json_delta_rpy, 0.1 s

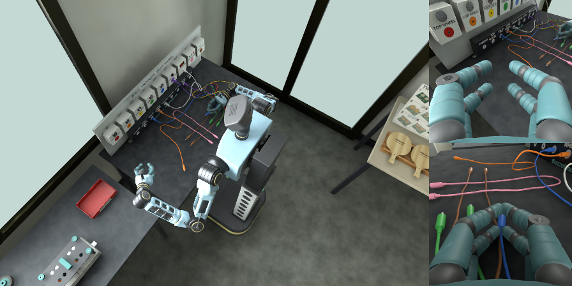R 412 -258 29, 22 93 -31, 97 -23 -1, 0, tips 19 -3 131, 19 7 133, -19 9 131, -19 -7 132. L 402 358 254, 59 -69 -43, -76 -65 0, 22, tips 19 19 131, 19 -19 131, -19 -19 131, -19 19 131. Base. Camera -206 664 1731, 24 -39 -89, -82 -57 3

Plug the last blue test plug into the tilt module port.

{"right": {"position": {"x": -0.4, "y": -0.1, "z": 6.8}}}
